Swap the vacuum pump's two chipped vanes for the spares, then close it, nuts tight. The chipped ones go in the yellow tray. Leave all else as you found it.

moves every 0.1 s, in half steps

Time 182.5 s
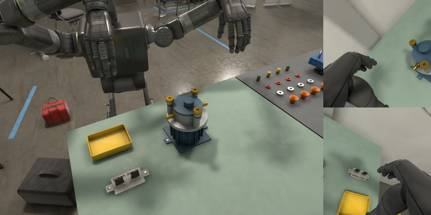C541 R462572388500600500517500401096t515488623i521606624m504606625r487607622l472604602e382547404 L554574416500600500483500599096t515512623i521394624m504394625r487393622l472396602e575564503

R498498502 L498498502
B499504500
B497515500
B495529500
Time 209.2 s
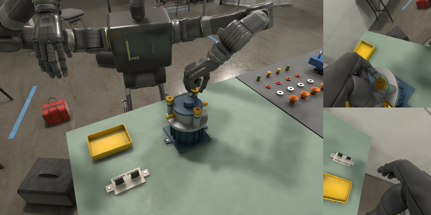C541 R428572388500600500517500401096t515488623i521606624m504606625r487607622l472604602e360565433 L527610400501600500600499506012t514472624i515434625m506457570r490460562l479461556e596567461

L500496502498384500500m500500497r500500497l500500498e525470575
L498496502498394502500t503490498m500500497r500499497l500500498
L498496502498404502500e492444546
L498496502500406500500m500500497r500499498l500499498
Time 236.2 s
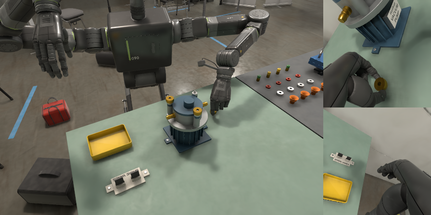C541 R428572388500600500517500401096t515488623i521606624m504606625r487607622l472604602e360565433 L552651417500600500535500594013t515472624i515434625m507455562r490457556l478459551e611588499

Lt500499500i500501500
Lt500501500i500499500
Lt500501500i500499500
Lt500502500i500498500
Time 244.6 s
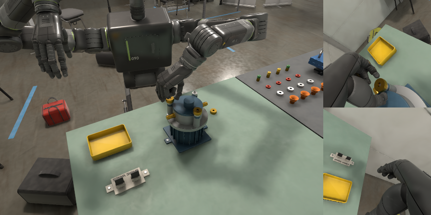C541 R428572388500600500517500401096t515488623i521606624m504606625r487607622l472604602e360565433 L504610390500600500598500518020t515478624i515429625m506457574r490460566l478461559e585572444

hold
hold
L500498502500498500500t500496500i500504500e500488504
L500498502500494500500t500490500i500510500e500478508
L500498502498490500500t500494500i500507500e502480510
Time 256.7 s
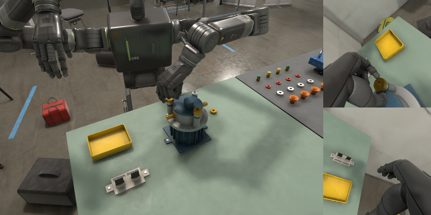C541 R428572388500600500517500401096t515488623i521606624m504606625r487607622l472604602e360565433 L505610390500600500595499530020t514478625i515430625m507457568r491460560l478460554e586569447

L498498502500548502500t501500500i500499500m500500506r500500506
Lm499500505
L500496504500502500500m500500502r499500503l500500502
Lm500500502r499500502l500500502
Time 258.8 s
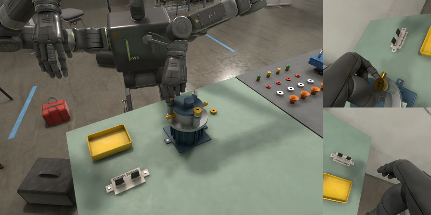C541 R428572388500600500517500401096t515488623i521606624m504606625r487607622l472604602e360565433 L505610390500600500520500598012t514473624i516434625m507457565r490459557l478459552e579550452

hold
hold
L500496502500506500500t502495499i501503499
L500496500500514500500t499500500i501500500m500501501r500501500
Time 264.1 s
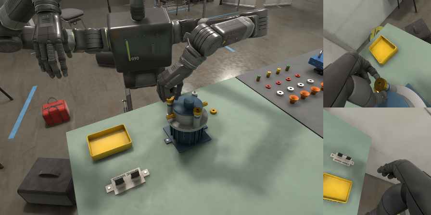C541 R428572388500600500517500401096t515488623i521606624m504606625r487607622l472604602e360565433 L505609390500600500598500522014t515474625i515433625m506457574r490460566l479460559e585569445

L500498502500444500500t501489497i501509497
L500496502500416500500t501488497i501509498m500500497r500500497l501500497
L500496504500406500500m500500497r500500497e496426542
L500496504498406500500m500500497r500500497l500499498
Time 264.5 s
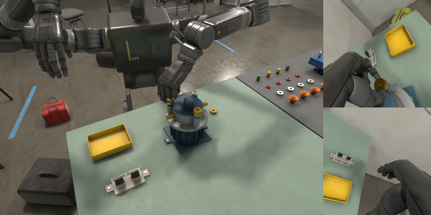C541 R428572388500600500517500401096t515488623i521606624m504606625r487607622l472604602e360565433 L505610390500600500576499564012t514473624i516434625m506457570r490460562l479460556e586559452

L498498502500408500500t503489498m500500497r500500497l500500498e463424521
L498498502500406500500e458446500
L498498502500420500500m500500497r500499497l500499498e471490477
L498496502498452500500
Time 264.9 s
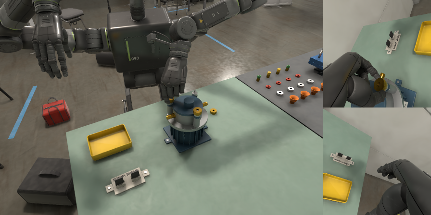C541 R428572388500600500517500401096t515488623i521606624m504606625r487607622l472604602e360565433 L505610390500600500527500596012t513473624i516435625m506457566r491460559l479460553e579549453

Lt505489497m500500497l500499498
Lt505488497m500499498r499499499
hold
Lt503491498i500507498r500499499l500499499
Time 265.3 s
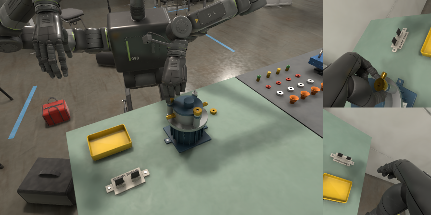C541 R428572388500600500517500401096t515488623i521606624m504606625r487607622l472604602e360565433 L505610390500600499519501598013t514473624i516435625m506456563r490459557l478459551e579550452

L498498502500508500500t501496499i500503499r501500500l500499500
L498498502500518500500t500501500i500499500m500501501l500500501
L500498502502546500500t500501500i501499500r500501501l500501501e530538499
L500498502502572500500t500501500i500498500
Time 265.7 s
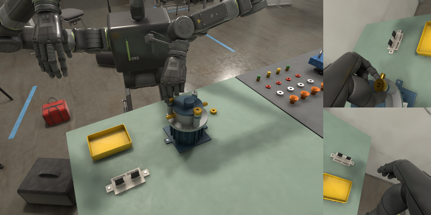C541 R428572388500600500517500401096t515488623i521606624m504606625r487607622l472604602e360565433 L504609390500600500533500594015t514475624i516433625m506456564r491459557l478459552e581552452

L502498500500590500500t500502500i500498500
L502498500500594500500t500503500i500497500e529570485
L502498500500596500500i500499500
L502500502500602500500i500499500m500500501r500500501l501500501
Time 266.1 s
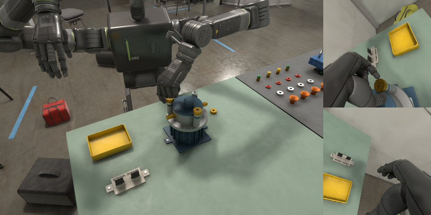C541 R428572388500600500517500401096t515488623i521606624m504606625r487607622l472604602e360565433 L504609390501600500577499564019t514477624i516431625m506457564r491459558l478459552e587565449

L502498502500592502500i500499500m500500505r500500504l500500503
L500498504500558502500t501500500m500500506r500501504l500500503
Lm500500506r500502503l500501503
Li500499500m500500505r500500502
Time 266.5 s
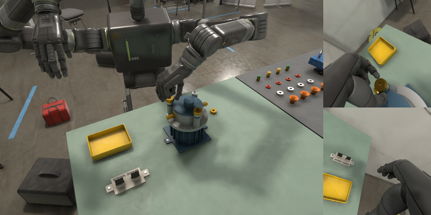C541 R428572388500600500517500401096t515488623i521606624m504606625r487607622l472604602e360565433 L504609390500600500598500518020t514478624i516430625m506457569r491460561l478459555e584572444

L502498502i499499500r500500502l500500502
Lt500498500m500499502r499499504l501501504
L502498500500498500500t500493500i499506500e500494502
L502498502500496500500t500488500i500511500m500500501e500484506
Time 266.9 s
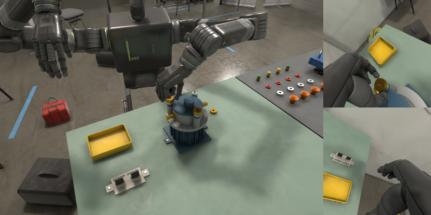C541 R428572388500600500517500401096t515488623i521606624m504606625r487607622l472604602e360565433 L504609390500600500598500518018t515476624i515430625m507456574r490460566l479461559e584571444

L502498502500492500500t500493500i501509500
L500498502500488500500t501497499i501501499r500500499l500500499
L500500502500462500500t501493497i501505497m500500497r500500497l500500497
L500498502500430500500t501490496i501508497
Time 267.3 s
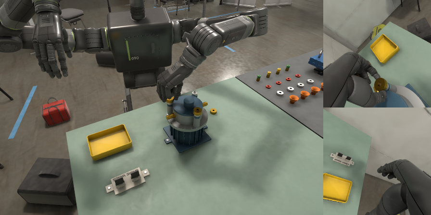C541 R428572388500600500517500401096t515488623i521606624m504606625r487607622l472604602e360565433 L505610389500600500596500529013t515474625i515434625m507457574r490460565l479461559e585568446

L500496504498410500500i501507498m500500497r500500497l501500497e504436542
L500496504498406500500t502492498i500505499m500500497r500500497
L500496504500408500500t503493499i500504499m500500497l501499498
L498496502500406500500t503492499i500505499m500500497r500500497l500499498e459424516
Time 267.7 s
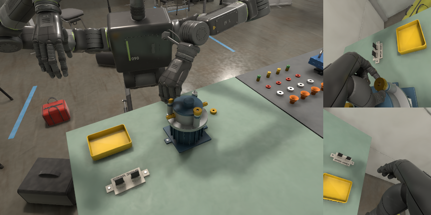C541 R428572388500600500517500401096t515488623i521606624m504606625r487607622l472604602e360565433 L505610390500600500561499579013t514473624i515434625m507457569r490460561l479460555e584554454

L498496502500408500500t503491498i501508498m500500497l500500498e462464489
L498496500498434500500t503489498i501509498m500500497r500499497l500500498e479498477
L500496500498466500500m500500497l500499498
Lt504489497m500500497r500499498l500499498
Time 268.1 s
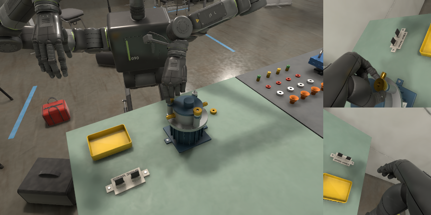C541 R428572388500600500517500401096t515488623i521606624m504606625r487607622l472604602e360565433 L505610390500600500520500598012t514473624i515435625m507456565r490460558l478460553e579550452

Lt504488497m500499498r500499499
Lr500499499l500499499
L498498502500504500500t502493499i501505499
L498498500500510500500t500499500i500501500m500501501r500501500l500500501
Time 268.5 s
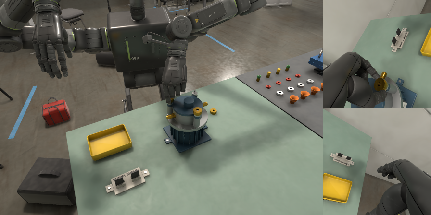C541 R428572388500600500517500401096t515488623i521606624m504606625r487607622l472604602e360565433 L505610390500600500520500598013t515473624i515434625m507456563r490459557l478458551e579550452

L498498502500528500500t500501500i500499500l500501501
L500498502500558500500t500501500i500499500e534544501
L502498502500582500500t500501500i500498500
L504498500500592500500t500502500i500498500
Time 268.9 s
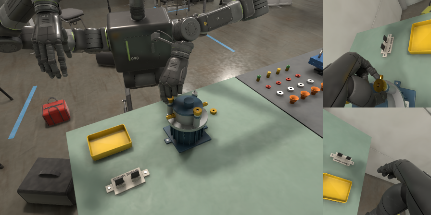C541 R428572388500600500517500401096t515488623i521606624m504606625r487607622l472604602e360565433 L504610390501600500552500585016t515475625i515433625m507457564r490460557l478459552e584557452

L502498500500594500500e521568479
L502498502500598500500t500502500m500500501r500500501l501500501
L502498502500602502500i500499500m500500505r500500504l500500503
L500498502500582502500i500498500m500500506r500501504
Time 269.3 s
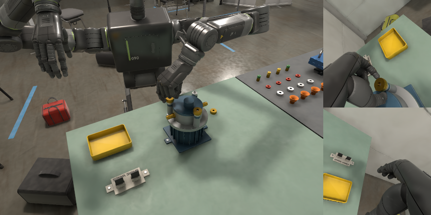C541 R428572388500600500517500401096t515488623i521606624m504606625r487607622l472604602e360565433 L505609390500600500593500536019t514477625i515431625m507457566r490460559l478459553e586569446

L498498502500542502500m499500506r500499505l500501502
Lm499500502r500500504l500500502
Lm500500502r500499503
Lm500500502r500500502l501500502
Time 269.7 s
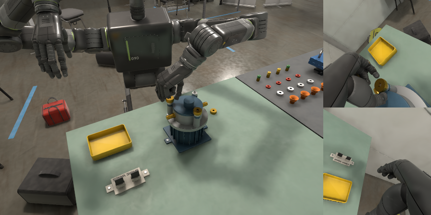C541 R428572388500600500517500401096t515488623i521606624m504606625r487607622l472604602e360565433 L504609390499600500598501518020t514478625i515429625m506457571r490460564l478460556e584572444

Lt501496500i500502500m500499503r500500502l501501503
L502500500500498500500t500490500i500508500e500488504
L502500502500494498500t500489500i500511501
L502498502500490500500t500499499i500501500
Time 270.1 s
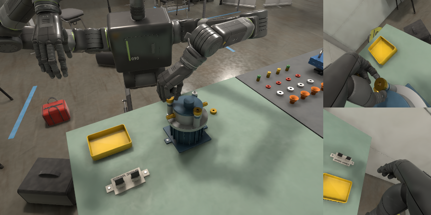C541 R428572388500600500517500401096t515488623i521606624m504606625r487607622l472604602e360565433 L505609390500600500598500520013t515473625i515433626m506456574r490460566l479461559e584570445

L500498504500480500500t501495498i501502498m500500499r500500499l500500499
L500500502500452500500t502491497i502506497m500500497r500500497l500500497
L500496502498422498500t501489497i501508497l501500497
L500496504498408500500t502488497i501509498m500500497r500500497e500428544
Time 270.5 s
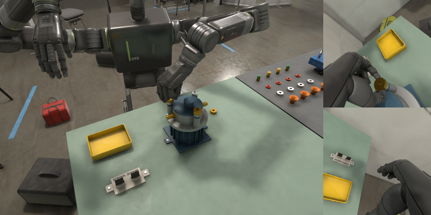C541 R428572388500600500517500401096t515488623i521606624m504606625r487607622l472604602e360565433 L505610390501600500588499548013t514473624i516434625m506456571r490460564l479460557e586564449

L500496504498406502500m500500497r500500497l501499498
L500496502500408502500m500500497r500500497l500500498e469426523
L498496502500406500500m500500497r500500497l500500498e456436506
L498496502500416500500t503489498m500500497r500500497l500500498e467478483
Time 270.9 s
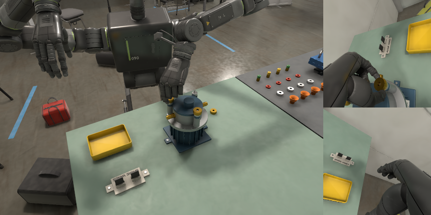C541 R428572388500600500517500401096t515488623i521606624m504606625r487607622l472604602e360565433 L505610390500600500542500591012t514472624i516434625m506456568r490460560l479460554e581550454

L498496500498446500500e483504477
L500496500500478500500t504489498m500500497r500499498l500499498
hold
hold
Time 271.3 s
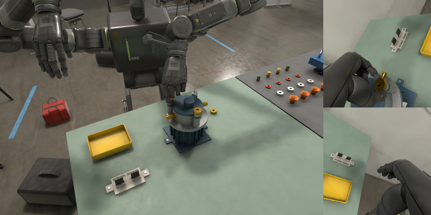C541 R428572388500600500517500401096t515488623i521606624m504606625r487607622l472604602e360565433 L505610390500600500520500598012t514473624i516434625m506456564r491459558l479459552e579550452

L498496502500508500500t504489497i501507498m500499499r499499499l500499499
L498496502500520500500t502495499i500503499
L500498502500548500500t500501500i500499500m500500501r500500501l500500501
L500498502500576500500m500501501r501501501l500501501e540556500
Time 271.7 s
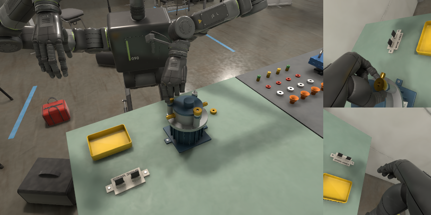C541 R428572388500600500517500401096t515488623i521606624m504606625r487607622l472604602e360565433 L505609390500600500534500594014t514473625i515433625m506455564r490459557l478458551e581552452

L500498500500592500500t499502500i500499500
L502498500500596500500t499502500i500498500
L502498500500598502500t499503500i500497500e511570470
L502498502500600502500t500502500i500499500
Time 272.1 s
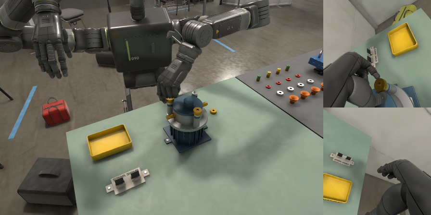C541 R428572388500600500517500401096t515488623i521606624m504606625r487607622l472604602e360565433 L504609390501600500583499556018t514476625i516431625m506456564r491460558l478459552e587565449

L502498502500590502500t500502500m500500503r500500502l500500502
L500498502500554502500t501501500i500499500m500500506r499500504l501502503
L500498504500520500500m500500506r499501504l501501505
Lm500500506
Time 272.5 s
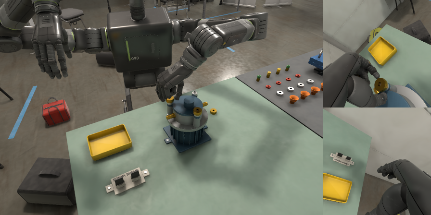C541 R428572388500600500517500401096t515488623i521606624m504606625r487607622l472604602e360565433 L504609390500600500598500518020t514478625i516430625m506456570r490460562l479461555e585572444

Lr500500502l500500503
Lt500497500m500500503r500499504l500500503
L500500500500498500500t500491500i499506501e500494502
L500500500500496500500t501489500i500510501e500484506
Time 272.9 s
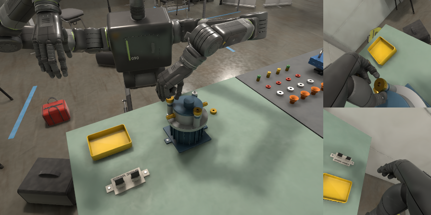C541 R428572388500600500517500401096t515488623i521606624m504606625r487607622l472604602e360565433 L505609390500600500598500519016t515475625i515430625m506456574r490460566l479461559e584571444

L500498502498492500500t500497500i500510500e502480508
L500496502498486500500t501495498i501502498r500500499l500500499e502478512
L502500502500462500500t501490497i501505497m500500497r500500497l500500498
L502498502500434500500t502486496i502508497l501500497
